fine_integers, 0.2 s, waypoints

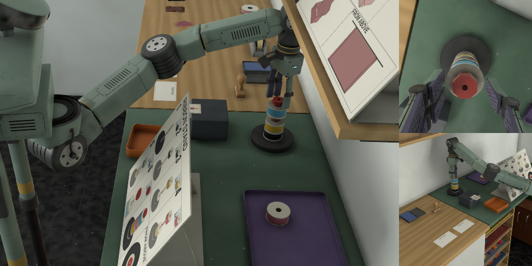R 844 121 157, 0 0 -100, 20 -98 0, 58. Base. Camera 339 -1027 910, 19 79 -59, 98 -20 5
84355,12074,15725,-31204,-3206,-19,5753,0,0,0

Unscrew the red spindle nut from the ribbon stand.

84355,12074,15125,-31204,-3206,-19,1788,2,-1,0
